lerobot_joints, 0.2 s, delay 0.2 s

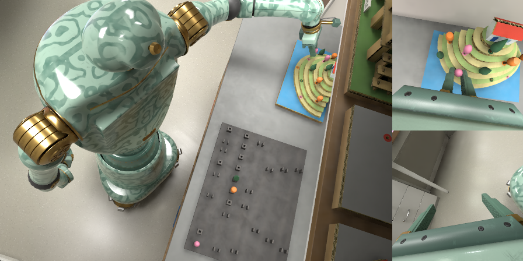R joints -2 21 -98 30 -84 51 27, -215 -260 529, -81 25 -53, 53 71 -47, 110. L joints -13 56 45 81 87 -88 13, 357 718 939, 48 16 -86, 33 -94 1, 16. Torso joints 341. Base. Camera 425 -224 1945, -16 32 -93, 73 68 11
{"right_j1.pos": -1.9, "right_j2.pos": 21.0, "right_j3.pos": -98.0, "right_j4.pos": 29.8, "right_j5.pos": -83.5, "right_j6.pos": 50.6, "right_j7.pos": 26.7, "right_grip.pos": 100, "left_j1.pos": -12.5, "left_j2.pos": 56.1, "left_j3.pos": 45.2, "left_j4.pos": 81.1, "left_j5.pos": 87.1, "left_j6.pos": -88.4, "left_j7.pos": 13.0, "left_grip.pos": 15, "t1.pos": 341.1, "forward.pos": 0.0, "left.pos": 0.0, "turn_left.pos": 0.0}

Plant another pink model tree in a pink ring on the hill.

{"right_j1.pos": -1.9, "right_j2.pos": 21.0, "right_j3.pos": -98.0, "right_j4.pos": 29.8, "right_j5.pos": -83.5, "right_j6.pos": 50.6, "right_j7.pos": 26.7, "right_grip.pos": 100, "left_j1.pos": -11.7, "left_j2.pos": 53.3, "left_j3.pos": 44.5, "left_j4.pos": 80.4, "left_j5.pos": 83.9, "left_j6.pos": -84.1, "left_j7.pos": 9.2, "left_grip.pos": 13, "t1.pos": 341.1, "forward.pos": 0.1, "left.pos": -0.1, "turn_left.pos": 0.0}
